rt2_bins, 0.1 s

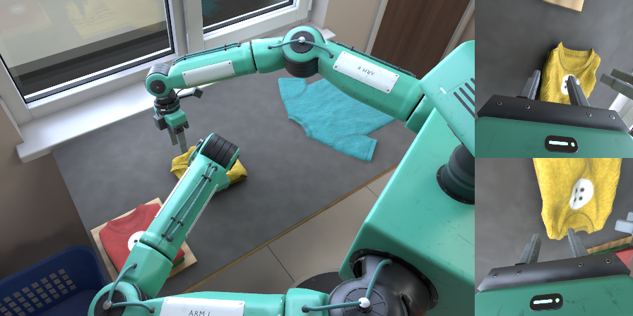R 708 -4 82, -26 9 -96, -92 28 28, 50. L 560 53 85, 35 -13 -93, 86 -34 37, 50. Base. Camera 133 499 921, 37 -52 -77, -80 -60 2

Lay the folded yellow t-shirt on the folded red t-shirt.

0 128 127 128 128 128 128 138 128 127 129 128 128 128 138 128 128 128
